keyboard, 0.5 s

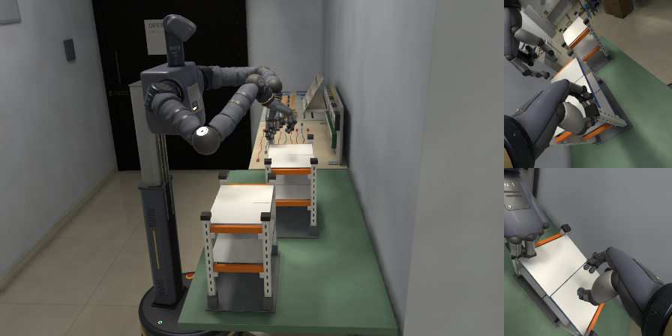R 95 507 1718, 0 100 1, 96 0 27, 40, tips 15 19 124, 23 74 125, 6 75 125, -10 40 66, -21 39 60. L 60 579 1883, 1 100 -2, 9 2 100, 20, tips 15 -28 124, 28 -62 125, 8 -63 125, -10 -43 56, -21 -41 51. Base. Camera 903, -1 36 93, 100 4 0

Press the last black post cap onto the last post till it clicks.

R> x1 L> f4 w1 x14 thumb 0 2 2 index 0 -2 2 middle 0 -2 2
